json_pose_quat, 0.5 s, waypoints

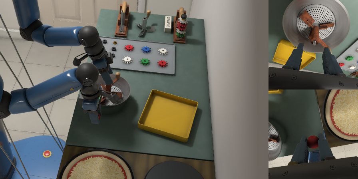R 431 -114 153, 11 3 -99, -1 -100 -3, 27. L 437 100 154, 33 7 -94, -20 98 0, 47. Base. Camera 622 -952 1217, -5 69 -73, 99 14 6
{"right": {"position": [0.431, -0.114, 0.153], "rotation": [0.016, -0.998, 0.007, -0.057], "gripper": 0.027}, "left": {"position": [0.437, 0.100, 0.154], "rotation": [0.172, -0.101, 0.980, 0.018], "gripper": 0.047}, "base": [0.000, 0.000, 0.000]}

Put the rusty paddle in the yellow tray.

{"right": {"gripper": 0.022}, "left": {"position": [0.438, 0.101, 0.115]}}
